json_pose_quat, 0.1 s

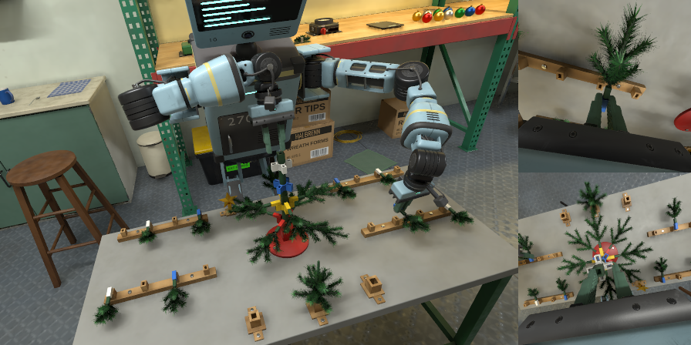R 427 -8 369, 23 0 -97, 1 -100 0, 28. L 505 367 105, -26 -1 -97, 5 -100 0, 11. Base. Camera 1113 -186 769, -82 15 -56, 24 97 -9
{"right": {"position": [0.427, -0.008, 0.369], "rotation": [0.002, -0.994, -0.004, -0.114], "gripper": 0.028}, "left": {"position": [0.505, 0.367, 0.105], "rotation": [0.003, 0.991, 0.025, -0.129], "gripper": 0.011}, "base": [0.000, 0.000, 0.000]}

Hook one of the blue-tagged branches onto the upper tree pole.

{"right": {"position": [0.436, -0.055, 0.360], "rotation": [0.000, -0.997, -0.004, -0.078]}, "left": {"position": [0.502, 0.333, 0.149], "rotation": [0.009, 0.989, 0.076, -0.126], "gripper": 0.000}}
